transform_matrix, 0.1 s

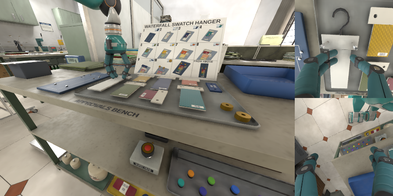R 286 -240 256, 0 -1 -100, 0 100 -1, 126, tips 0 -75 146, 12 74 147, -12 74 147. L 397 440 33, 0 0 -100, 38 -92 0, 30, tips 0 24 145, 12 -23 146, -12 -23 146. Base. Camera 161 61 139, 66 60 -45, 67 -74 0
right matrix: -1.000 0.002 -0.004 0.286 0.002 1.000 -0.009 -0.240 0.004 -0.009 -1.000 0.256; gripper: 0.126; thumb: 0.000 -0.075 0.146; index: 0.012 0.074 0.147; middle: -0.012 0.074 0.147
left matrix: 0.924 0.382 -0.002 0.397 0.382 -0.924 0.000 0.440 -0.002 -0.001 -1.000 0.033; gripper: 0.030; thumb: 0.000 0.024 0.145; index: 0.012 -0.023 0.146; middle: -0.012 -0.023 0.146
base: 0.000 0.000 0.000

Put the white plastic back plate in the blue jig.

left matrix: 0.924 0.382 -0.002 0.397 0.382 -0.924 -0.002 0.440 -0.003 0.001 -1.000 0.038; gripper: 0.049; thumb: 0.000 0.037 0.145; index: 0.012 -0.037 0.146; middle: -0.012 -0.037 0.146
